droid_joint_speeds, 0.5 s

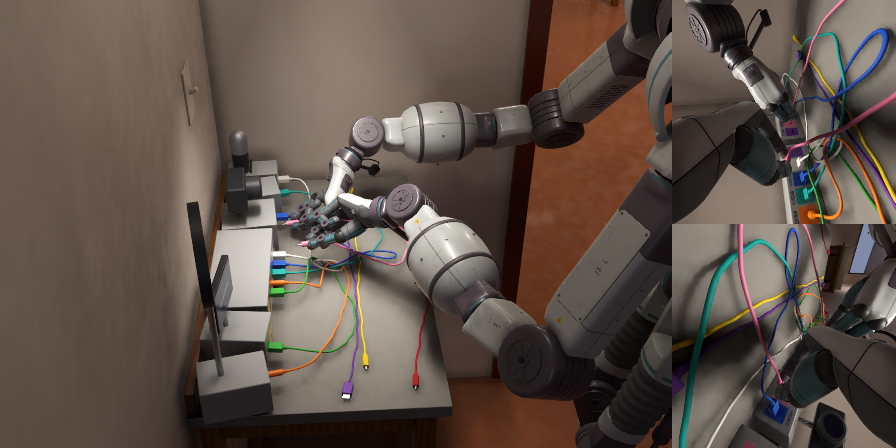R joints 31 30 -26 81 81 -49 -134, 766 -189 44, 84 18 -52, -31 93 -18, 0, tips 21 44 154, 24 70 156, 9 55 84. L joints 33 18 -56 99 -22 -48 -7, 695 -65 86, 78 32 -53, -44 89 -11, 0, tips 19 -44 153, 24 -70 155, 9 -55 83. Torso joints 563. Base. Camera 327 1274 1084, 19 -80 -57, -98 -21 -4

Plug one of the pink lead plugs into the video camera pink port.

[0.03, -0.01, -0.01, -0.02, -0.01, -0.01, 0.00, 1.00, -0.003, 0.000, -0.001, 0.000, 0.000, 0.000, 0.000, 0.000, 0.000, 0.00, 0.00, 0.00, 0.00, 0.00, 0.00, 0.00, 1.00, 0.000, 0.000, 0.000, 0.000, 0.000, 0.000, 0.000, 0.000, 0.000, 0.000, 0.000, 0.000, 0.000]
